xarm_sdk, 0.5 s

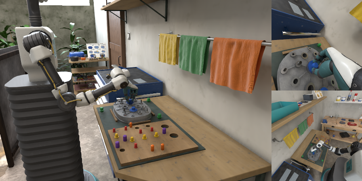R 499 -124 80, 5 4 -100, 80 59 7, 15, tips 15 29 125, 24 59 126, 6 60 126, -10 42 58, -22 41 53. Base. Camera 234 -1315 535, 24 92 -31, 97 -25 -2
arm.set_servo_cartesian([498.8, -124.5, 80.1, 176.0, -0.2, 126.6])
arm.set_gripper_position(134)
arm.move_thumb(15.0, 29.4, 124.6)
arm.move_index(23.9, 59.4, 125.8)
arm.move_middle(6.0, 59.7, 125.8)
arm.move_ring(-9.7, 42.0, 58.2)
arm.move_little(-21.7, 40.7, 52.8)
base.move(0.0, 0.0, 0.0)

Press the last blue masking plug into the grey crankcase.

arm.set_servo_cartesian([499.1, -124.8, 85.8, 175.9, -0.2, 126.6])
arm.set_gripper_position(5)
arm.move_thumb(15.8, 42.1, 121.4)
arm.move_index(22.6, 54.1, 124.0)
arm.move_middle(6.0, 54.3, 123.3)
arm.move_ring(-10.1, 41.6, 59.1)
arm.move_little(-21.2, 40.4, 53.3)
base.move(-0.1, 0.0, 0.0)
